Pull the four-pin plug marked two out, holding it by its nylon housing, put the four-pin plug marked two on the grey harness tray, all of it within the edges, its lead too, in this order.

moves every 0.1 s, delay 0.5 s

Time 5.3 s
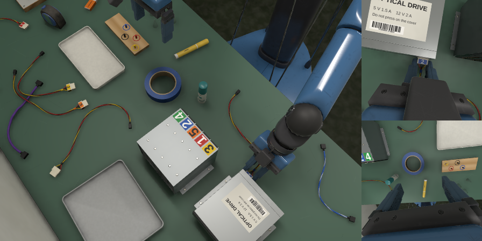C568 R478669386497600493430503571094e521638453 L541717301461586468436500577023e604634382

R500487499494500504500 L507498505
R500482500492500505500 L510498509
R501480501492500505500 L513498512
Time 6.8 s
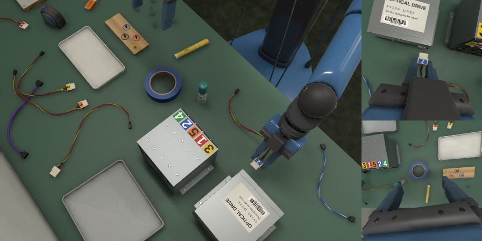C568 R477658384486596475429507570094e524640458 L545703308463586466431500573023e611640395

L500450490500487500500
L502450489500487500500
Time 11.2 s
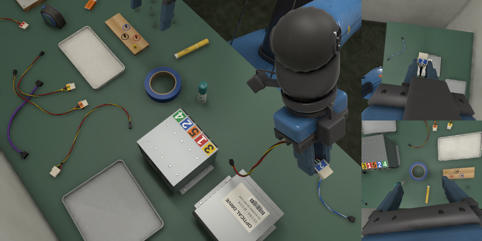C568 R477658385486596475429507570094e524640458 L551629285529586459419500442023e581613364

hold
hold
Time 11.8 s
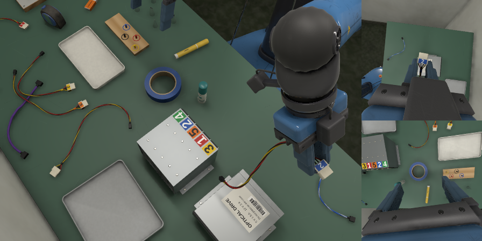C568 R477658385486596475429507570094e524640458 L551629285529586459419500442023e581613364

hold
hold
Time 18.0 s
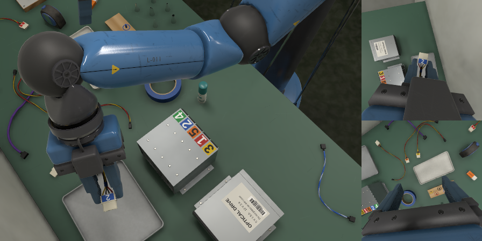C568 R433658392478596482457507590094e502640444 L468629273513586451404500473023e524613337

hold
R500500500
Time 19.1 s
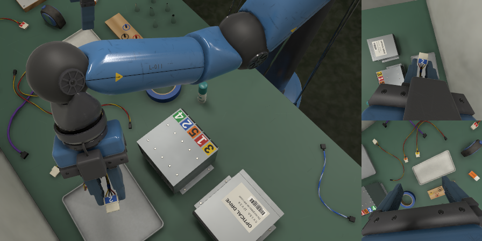C568 R433665392478596482457507590094e502646444 L468637273513586451404500473023e524620337

R500519500e500520500 L500519500e500519500
R500520500e500520500 L500519500e500520500
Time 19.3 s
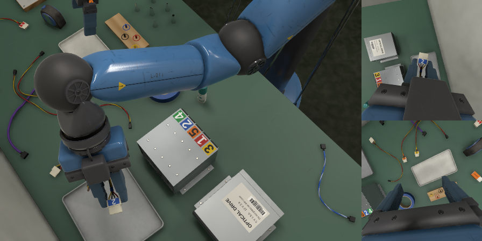C568 R432671392478596482457507590094e503651445 L468642273513586451404500473023e524624337

R500519500e500520500 L500519500e500520500
R500518500e499520500 L500518500e499519500
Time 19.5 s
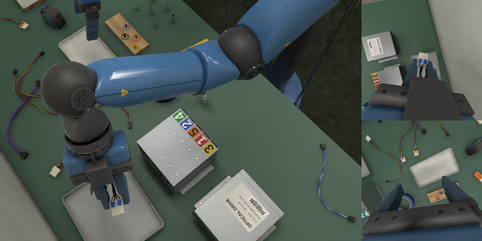C568 R433675392478596482457507590094e503655445 L468647273513586451404500473023e524629337

R500514500e498519499 L500514500e499518499
R501508500e498514498 L501508500e498513499
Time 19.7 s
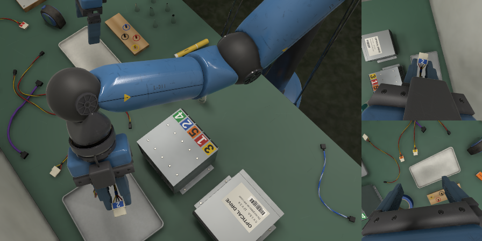C568 R433679392478596482457507590094e503660445 L468651273513586451404500473023e524633337

hold
hold
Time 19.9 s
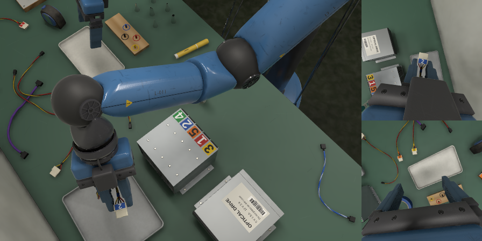C568 R433684392478596482457507590094e503664445 L468655273513586451404500473023e524638337

R500500501 L500500501
hold
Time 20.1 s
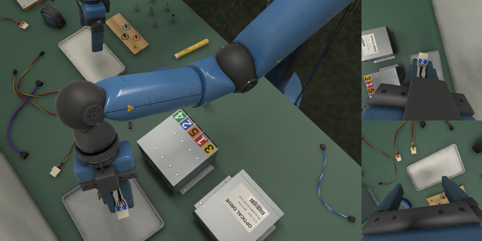C568 R433687392478596482457507590094e502669444 L468659273513586451404500473023e524642337

hold
hold
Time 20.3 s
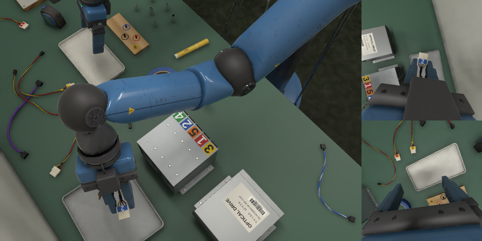C568 R433688392478596482457507590094e502670444 L468659273513586451404499473023e524643337

hold
L501503501
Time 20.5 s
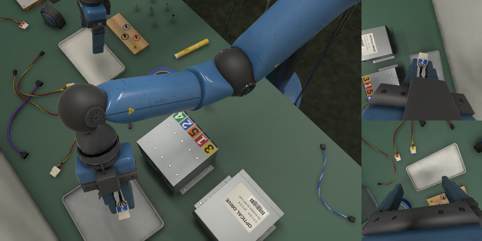C568 R433688392478596482457507590094e502670444 L468659273513586451404499473023e524643337

L500506501
L499511502
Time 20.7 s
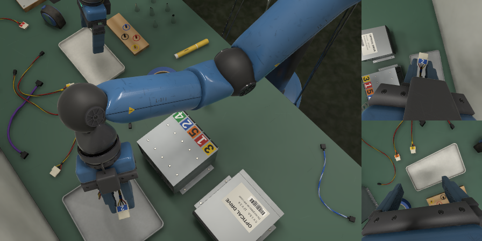C568 R433688392478596482457507590094e502670444 L468659273513586451404500473023e523643337

L499517503
L501523502501500500500
L503529500
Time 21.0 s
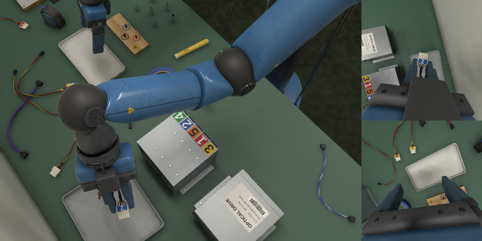C568 R433688392478596482457507590094e502670444 L468660273513586451404500473023e524643337

L507533498501501500500
L511535496501501501500
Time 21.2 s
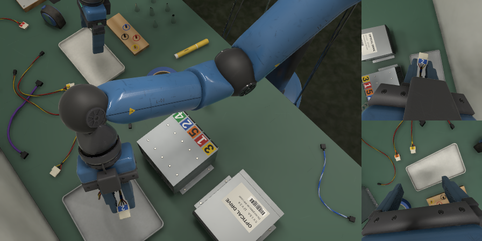C568 R433688392478596482457507590094e502670444 L468661273513586451404500473023e524644338

L514537493501500501500
L515538493502500501500
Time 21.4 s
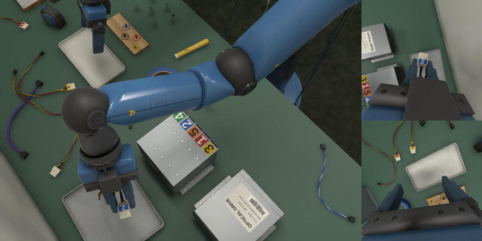C568 R433688392478596482457507590094e502670444 L468666274513586451404500473023e525646339

L512537494503500501500
L507536495503500501500
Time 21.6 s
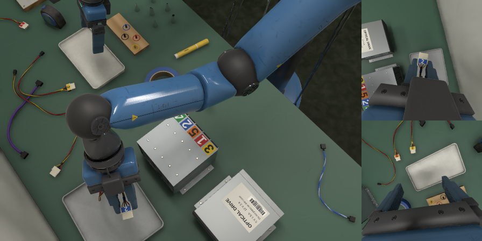C568 R433688392478596482457507590094e502670444 L469673274513587452404500474023e528648339

L501537498505500502500
L495536500507500502500
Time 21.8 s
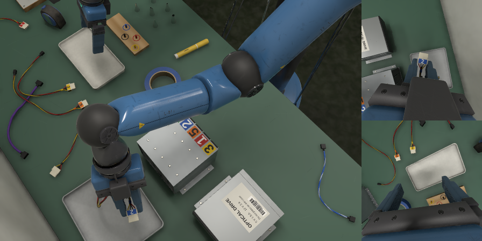C568 R433688392478596482457507590094e502670444 L471681273513587453403500474023e531651340

L490533502509500503500
L488532504509500503500
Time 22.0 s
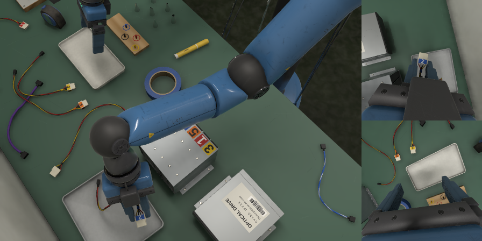C568 R433688392478596482457507590094e502670444 L475689271512588454403500474023e534653339

L490528503507500502500
L493523502505501502500
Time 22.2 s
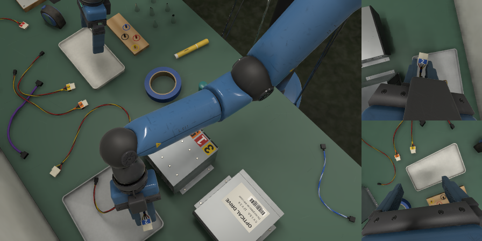C568 R433688392478596482457507590094e502670444 L476696270512589456403500474023e535654339

L497516502
L499511501
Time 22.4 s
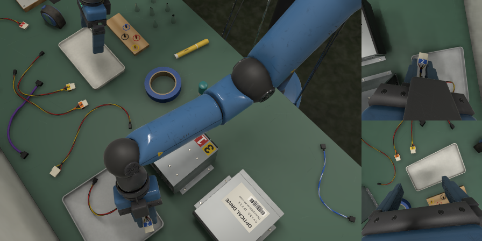C568 R433688392478596482457507590094e502670444 L474706270511592463404500474023e534651337

L500507501
L500503500
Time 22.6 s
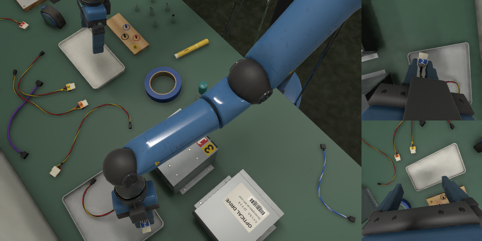C568 R433688392478596482457507590094e502670444 L472713271509595469404500473023e531648334

L500501500
hold
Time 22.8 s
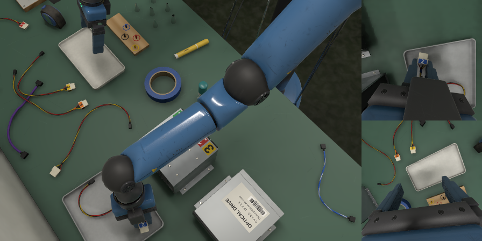C568 R433688392478596482457507590094e502670444 L470717271508596471403500474023e530647333

L500500500
hold
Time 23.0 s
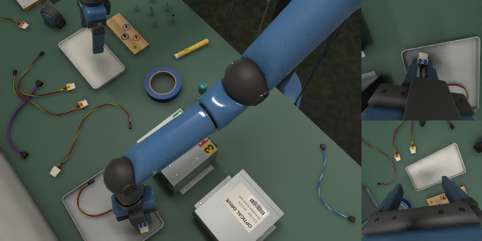C568 R433688392478596482457507590094e502670444 L470720271507596471403500474023e530646333

L500499500500500500515
hold
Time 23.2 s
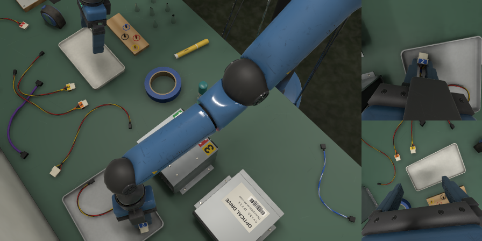C568 R433688392478596482457507590094e502670444 L470720272507596471403500474023e530646333

hold
hold
hold
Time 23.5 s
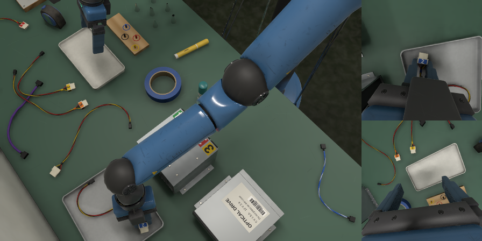C568 R433688392478596482457507590094e502670444 L470720271507596471403500474023e530646333

hold
hold
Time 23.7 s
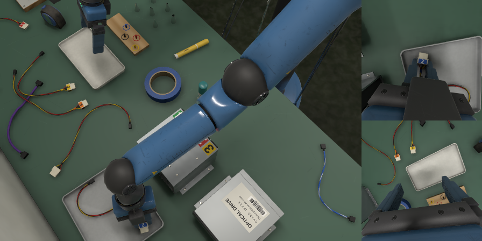C568 R433688392478596482457507590094e502670444 L470720271507596471403500474023e530646333

L500496501
L500491503
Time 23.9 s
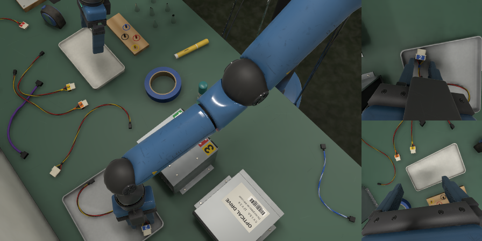C568 R433688392478596482457507590094e502670444 L470720271507596471403500474038e530646333

L499483506
L498474508499500499540
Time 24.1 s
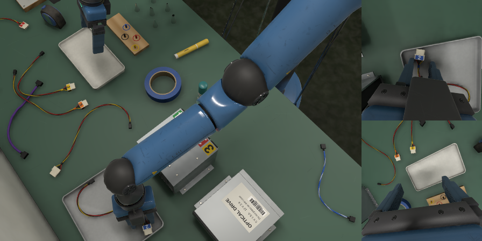C568 R433688392478596482457507590094e502670444 L470720271507596471403500474038e530646333

L498463510496499498540
L498456511492500498540
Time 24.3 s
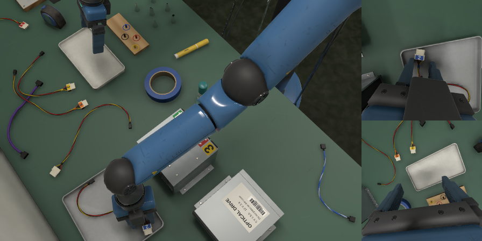C568 R433688392478596482457507590094e502670444 L470720272507596471403500474038e530646333

L498455511489500497540
L498459510488500496540
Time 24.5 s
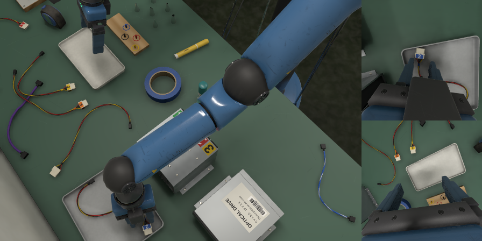C568 R433688392478596482457507590094e502670444 L470716273507596471403500474038e531648334

L498469506491500497538
L499481503494499498500
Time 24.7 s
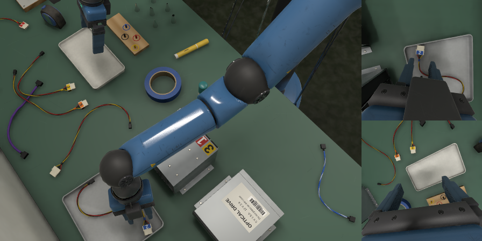C568 R433688392478596482457507590094e502670444 L469708275508595469403500474038e531650337

L499490502
L500497501499500499500
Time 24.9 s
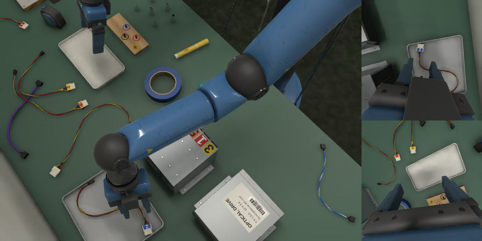C568 R433688392478596482457507590094e502670444 L469698277510592461403500474056e532652340

hold
hold
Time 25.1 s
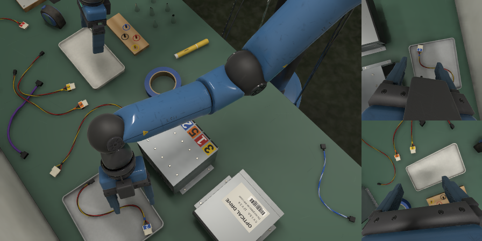C568 R433688392478596482457507590094e502670444 L468692279511589456403500474077e531652342

hold
hold
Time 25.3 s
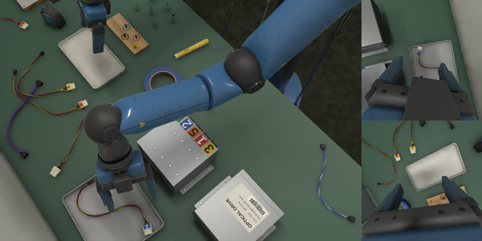C568 R433688392478596482457507590094e502670444 L468689279513587453404500474094e530652343

hold
hold
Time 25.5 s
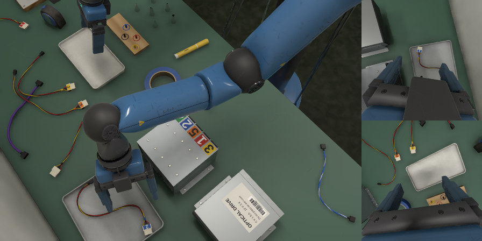C568 R433688392478596482457507590094e502670444 L468689279513587452403500474094e530652343

hold
hold
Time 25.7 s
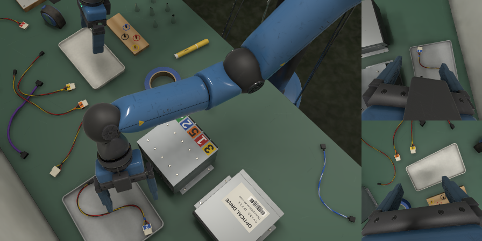C568 R433688392478596482457507590094e502670444 L468689279513587452403500474094e530652343

hold
hold
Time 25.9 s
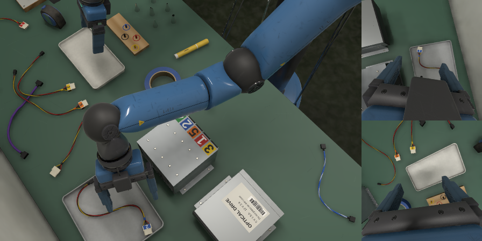C568 R433688392478596482457507590094e502670444 L468689279513587452403500474094e530652343

hold
hold
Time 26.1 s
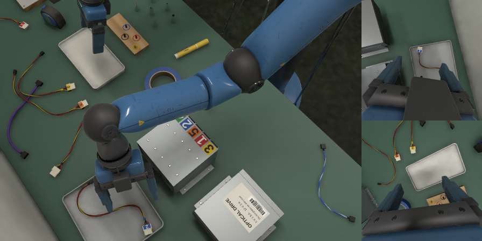C568 R433688392478596482457507590094e502670444 L468689279513587452403500474094e530652343

hold
hold
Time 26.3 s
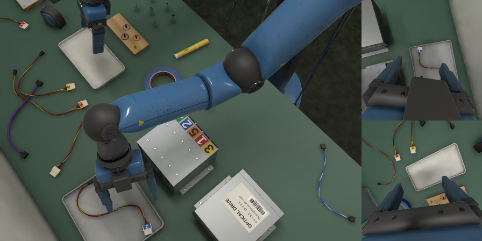C568 R433688392478596482457507590094e502670444 L468689279513587452403500474094e530652343

done
